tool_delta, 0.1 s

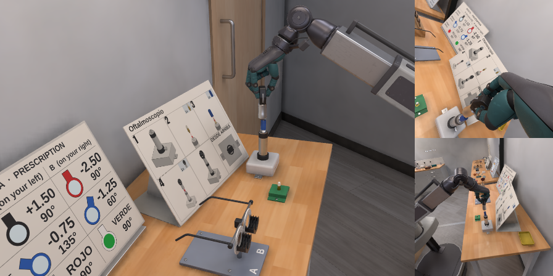R 142 380 1064, 0 100 -1, -99 0 -11, 15, tips 14 33 121, 24 63 123, 6 62 122, -8 29 64, -17 31 57. Base. Camera 646, -2 44 90, 100 5 0

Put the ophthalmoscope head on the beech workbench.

R523516508500500517486t503521492i498488497m499491497r500500499l501500501 B500500500
